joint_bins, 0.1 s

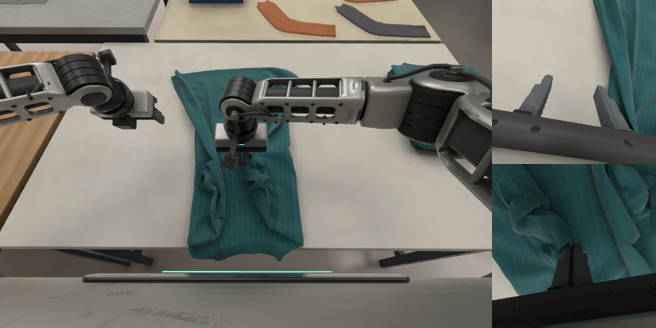R joints 67 11 -95 86 -113 80 -102, 400 10 849, 1 -1 -100, 0 100 -1, 3. L joints 67 59 -87 112 49 -65 62, 476 246 920, 43 0 -90, 0 -100 0, 59. Torso joints 482. Base. Head 0 60. Camera 107 0 1338, 50 0 -87, 0 -100 0

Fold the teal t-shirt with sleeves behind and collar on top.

126 123 127 119 127 125 126 13 128 128 128 128 128 128 128 138 128 128 128 128 128 128
